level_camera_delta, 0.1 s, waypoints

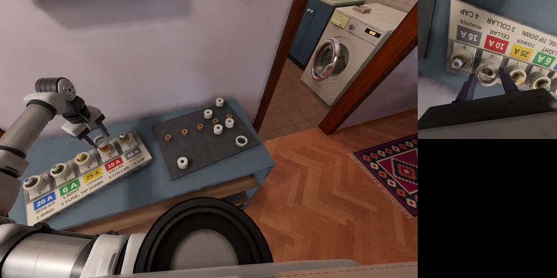R -412 508 375, 1 100 -1, -39 -1 -92, 50. Base. Camera 1423, 0 80 60, 100 0 0

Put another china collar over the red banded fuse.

R490522499500500500491 B500500500
